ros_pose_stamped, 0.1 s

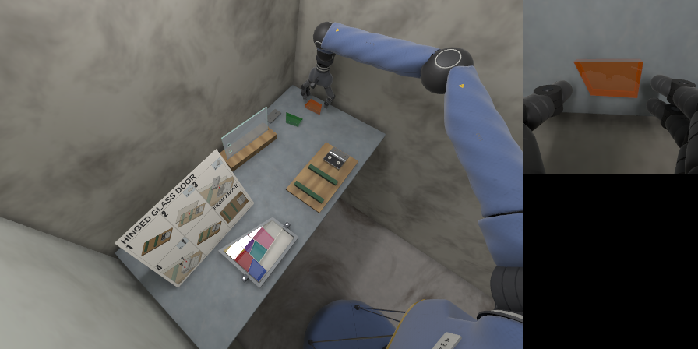R 883 -733 56, 1 1 -100, 100 0 1, 91, tips 0 -57 176, 15 56 178, -15 56 178. Base. Camera 465 131 990, 34 -35 -88, -77 -64 -4
pose: {position: {x: 0.8834, y: -0.7330, z: 0.0558}, orientation: {x: 0.708, y: 0.707, z: 0.005, w: 0.000}}
gripper: {position: 0.0908}
thumb: {thumb_x: 0.0000, thumb_y: -0.0574, thumb_z: 0.1765}
index: {index_x: 0.0152, index_y: 0.0561, index_z: 0.1784}
middle: {middle_x: -0.0152, middle_y: 0.0558, middle_z: 0.1783}
base: {forward: 0.0000, left: 0.0000, turn_left: 0.000}

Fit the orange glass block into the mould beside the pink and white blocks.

pose: {position: {x: 0.8825, y: -0.7334, z: 0.0498}, orientation: {x: 0.708, y: 0.707, z: 0.005, w: 0.000}}
gripper: {position: 0.0861}
thumb: {thumb_x: 0.0000, thumb_y: -0.0529, thumb_z: 0.1765}
index: {index_x: 0.0152, index_y: 0.0536, index_z: 0.1784}
middle: {middle_x: -0.0152, middle_y: 0.0528, middle_z: 0.1783}
base: {forward: 0.0000, left: -0.0001, turn_left: 0.000}
